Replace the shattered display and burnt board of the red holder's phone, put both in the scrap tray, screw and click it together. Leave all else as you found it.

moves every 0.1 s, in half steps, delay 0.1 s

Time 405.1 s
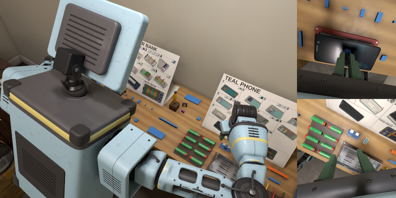C548 R580730400500599517600499508050e563675315 L451755477500600499581500441010e377706496

hold
hold
L498516500
L496530498
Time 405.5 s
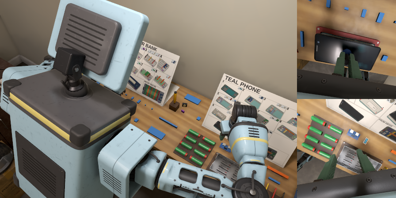C548 R580730400500599517600499508050e563675315 L451755477500600499581500441010e376705496

L496534498
L500524498
L500514500
hold
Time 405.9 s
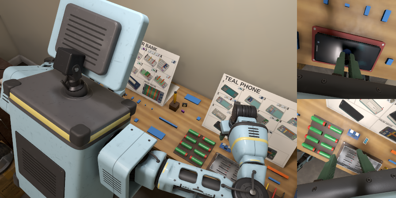C548 R580730400500599517600499508050e563675315 L450762476500600499581500441010e375708494

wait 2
L500500500
L500502500
L500504500
L500504500
L500504498
